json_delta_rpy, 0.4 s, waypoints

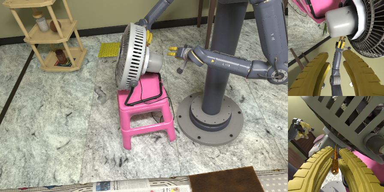R 475 -169 687, 0 100 -3, 80 -2 -60, 10. L 311 79 785, 44 -77 -47, 82 13 55, 35. Camera 424 1111 1589, 6 -67 -74, -100 2 -10

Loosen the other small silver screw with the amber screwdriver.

{"right": {"position": {"x": 3.5, "y": -3.6, "z": -5.4}, "rotation": {"roll": -0.1, "pitch": 27.9, "yaw": -0.7}, "grip": 0.00}, "left": {"position": {"x": 0.1, "y": 0.0, "z": 0.0}}}
